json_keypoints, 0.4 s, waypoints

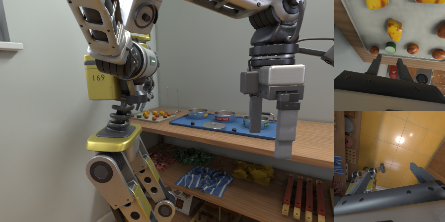R 376 -413 212, 0 0 -100, 0 -100 0, 110. L -106 598 66, -33 -38 -86, 75 -66 0, 43. Base. Camera 239 -756 332, -10 97 -20, 99 10 -4
{"right": {"points": [376.1, -413.3, 331.8, 376.1, -348.2, 211.8, 376.1, -478.2, 211.8]}, "left": {"points": [-66.5, 643.5, 169.2, -82.5, 577.1, 65.7, -130.1, 618.6, 65.7]}, "base": [0.0, 0.0, 0.000]}

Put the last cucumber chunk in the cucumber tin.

{"right": {"points": [376.1, -413.2, 332.0, 376.1, -348.2, 212.0, 376.1, -478.2, 212.0]}, "left": {"points": [-82.4, 652.2, 158.9, -79.4, 584.5, 54.9, -136.7, 611.2, 55.1]}, "base": [-0.3, -0.1, 0.000]}
